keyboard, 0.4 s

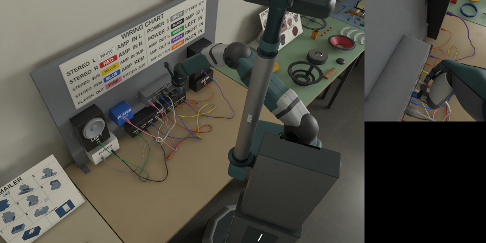R -90 1129 1108, -70 71 -12, 58 65 48, 0, tips 19 37 107, 18 57 108, 6 45 63. Base. Camera 1326, 0 77 64, 100 0 0

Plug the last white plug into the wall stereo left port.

> d3 s3 q1 thumb -2 -2 0
